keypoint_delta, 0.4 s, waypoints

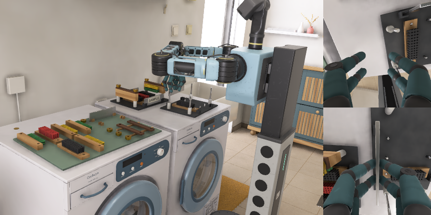R 119 460 1861, 2 100 2, 83 -1 -56, 0, tips 19 -7 131, 19 9 131, -19 9 131, -19 -8 131. L 86 423 1665, 0 100 0, 73 0 68, 42, tips 18 29 131, 19 -29 131, -19 -30 131, -19 30 131. Base. Camera 1420, 2 30 95, 100 -6 0

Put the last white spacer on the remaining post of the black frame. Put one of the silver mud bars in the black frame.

R499532498502500504502500504t500515493i500478488m500478487r500521488 L500500499504499504497499497t500500500i500500500m500500501r500500500 B500500500
